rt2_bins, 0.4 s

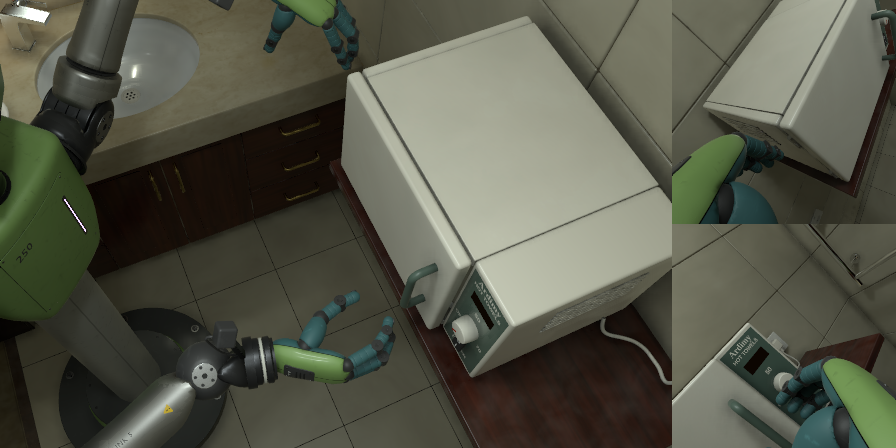R 669 -4 152, 37 93 -8, 93 -37 3, 43, tips 15 18 125, 21 76 126, 4 76 125, -12 77 122, -27 79 109. L 461 319 234, 0 0 -100, -99 -14 0, 96, tips 15 12 123, 21 -106 124, 4 -106 125, -13 -107 122, -28 -104 102. Camera 707 -311 981, -13 45 -89, 94 34 3

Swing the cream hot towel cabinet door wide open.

0 142 137 120 149 125 123 142 128 128 128 128 128 128 128 128 128 128 128 128 128 128 128 128 128 128 128 128 128 0 128 128 128 128 128 128 128 128 128 128 128 128 128 128 128
